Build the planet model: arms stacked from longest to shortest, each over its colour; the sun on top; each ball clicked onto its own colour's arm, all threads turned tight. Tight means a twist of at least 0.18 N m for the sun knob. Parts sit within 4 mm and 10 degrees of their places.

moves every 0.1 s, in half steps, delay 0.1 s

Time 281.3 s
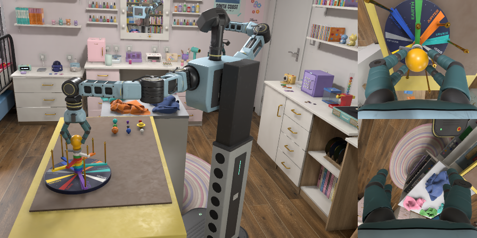C521 R563600792500600500433500426112t519434631i519566631m481566631r481434631e619551743 L399646558500600500599500515038t519527631i519472631m481472631r481527631e475588555

L501500504500420500500i500499500r500501500
L501500504500386500500
L501500504500374500500e500500500
L499500504500370500500
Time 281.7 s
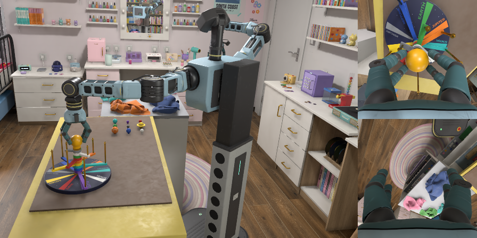C521 R563600792500600500433500426112t519434631i519566631m481566631r481434631e619551743 L399646558500600500581500559040t519528631i519472631m481472631r481528631e475587555

L499500504500368500500
L499500504500368500500m500499500e500500500
L501500502500368500500
L501500502500368500500
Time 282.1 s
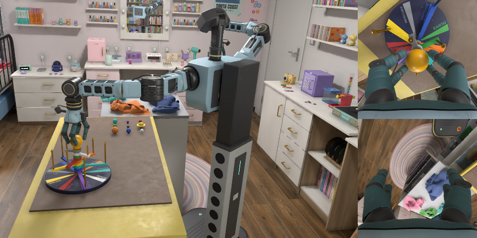C521 R563600792500600500433500426112t519434631i519566631m481566631r481434631e619551743 L399646558500600501514500599040t519528631i519472631m481472631r481528631e475587555

L501500502500368500500
L501500504500368500500e500500500
L501500504500370500500
L499500504500370500500
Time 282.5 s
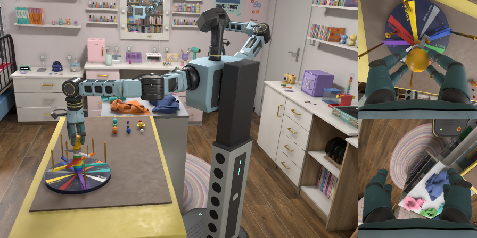C521 R563600792500600500433500426112t519434631i519566631m481566631r481434631e619551743 L399646558499600500438499578040t519528631i519472631m481471631r481528631e476586555

L499500504500368498500
L499500504500368500500e496502501
L501500504498368500500
L501500504498368500500
